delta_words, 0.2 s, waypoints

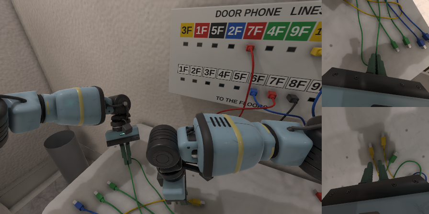R 66 424 201, 29 96 -5, -13 -1 -99, 16. L -122 423 322, 15 89 -43, -95 1 -31, 3. Base. Head 2 31. Camera 1208, 0 51 86, 100 0 0

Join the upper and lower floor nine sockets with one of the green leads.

R down 21 away 5 ccw 2 L right 0 close 2 B500500500
